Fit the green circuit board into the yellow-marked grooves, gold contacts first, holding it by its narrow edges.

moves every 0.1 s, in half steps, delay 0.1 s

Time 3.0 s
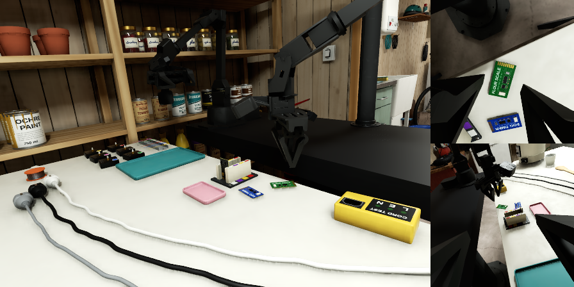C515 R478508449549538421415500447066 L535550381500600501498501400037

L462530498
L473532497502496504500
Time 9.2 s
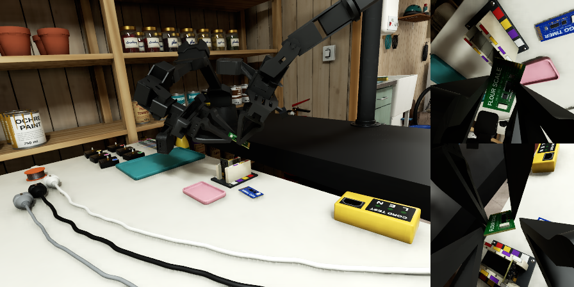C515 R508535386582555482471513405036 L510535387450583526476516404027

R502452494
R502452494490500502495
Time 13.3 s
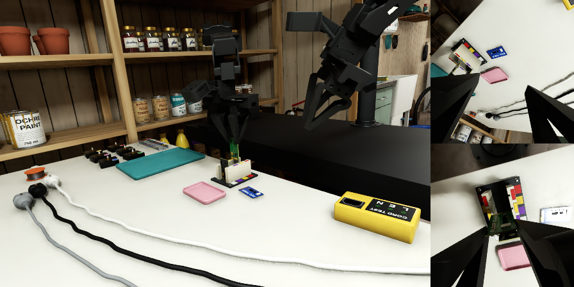C515 R510539396500600494562495421027 L536523359451583526476516404046

hold
hold
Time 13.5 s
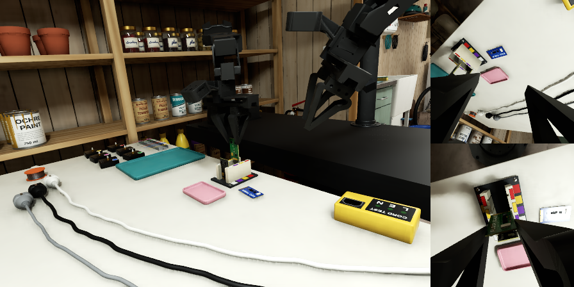C515 R510540395500600494561495421027 L536523359451583526476516404046

L499484499
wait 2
R501492496
R502496494
R503498497
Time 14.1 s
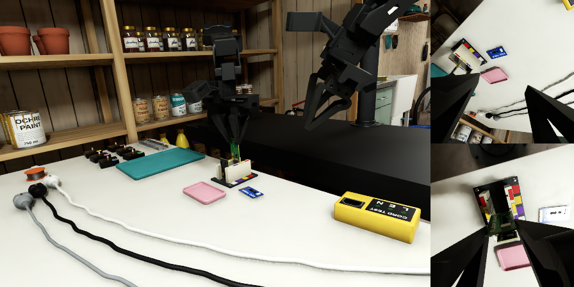C515 R510540395500600493561495421027 L536523359451583526476516404046

R503500497500500500500
hold
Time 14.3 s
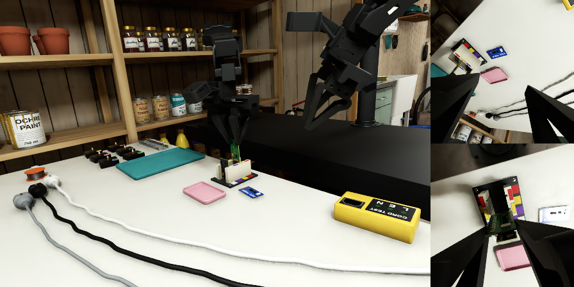C515 R510540395500600493561495421027 L536523359451583526476516404046

hold
R504492496
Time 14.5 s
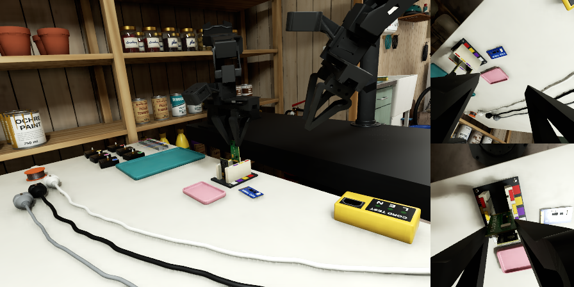C515 R510541395500600494561495421027 L536523359451583526476516404046

R504492496497500500500
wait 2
R506492500499500499500
R507494501501500499500
R507494504
hold
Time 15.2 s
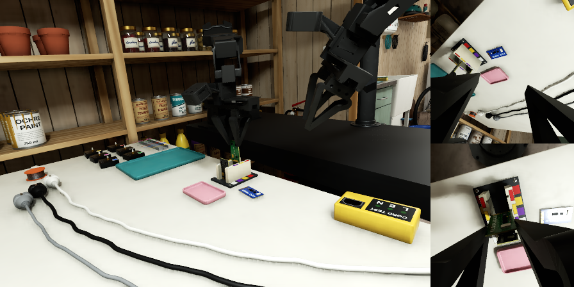C515 R510541396500600495561496421027 L536523359451583526476516404046

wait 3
R507494498499500499500
R507498495496500499500
R507504495
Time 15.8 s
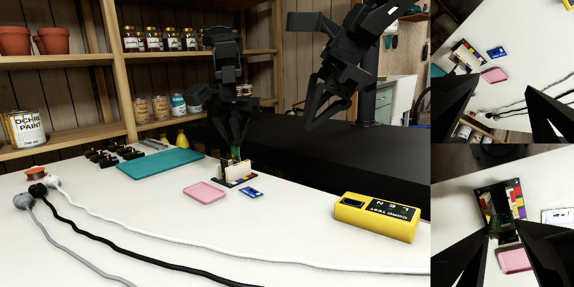C515 R510541396501600495561496421027 L536523359451583526476516404046

R507510495
R507512495
